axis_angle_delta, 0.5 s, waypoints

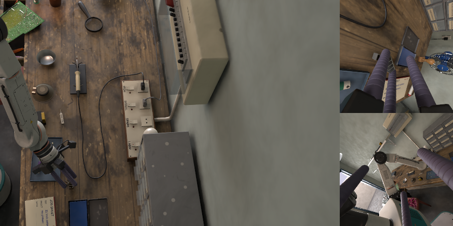R 322 -87 574, 29 95 -8, 95 -29 -5, 116. L 628 294 60, 72 -2 -69, 69 -2 72, 43. Camera 1026 17 1566, -17 44 -88, 78 60 15

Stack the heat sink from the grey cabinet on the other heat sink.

right position: -0.1 0.0 0.0; rotation: 0.47 -0.77 0.43 0.1
left position: 0.7 0.0 -1.4; rotation: 0.23 -0.97 0.09 0.1; gripper: 3.5
